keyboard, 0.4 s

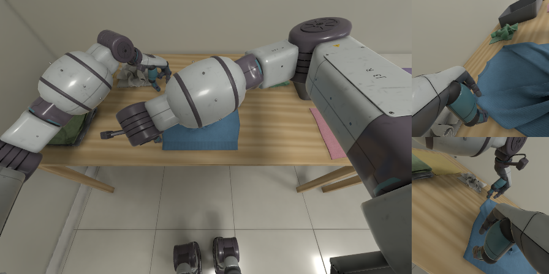R -181 516 320, 0 100 0, -8 0 100, 20, tips 22 29 152, 23 85 154, 9 54 91. L -206 511 590, 1 100 -1, -59 0 -80, 24, tips 22 -27 153, 22 -88 155, 9 -55 93. Base. Head -6 60. Camera 1382, 0 86 50, 100 0 0

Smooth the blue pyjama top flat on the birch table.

R> f6 w1 z6 thumb 0 2 0 L> a2 f8 w27 q13 z3
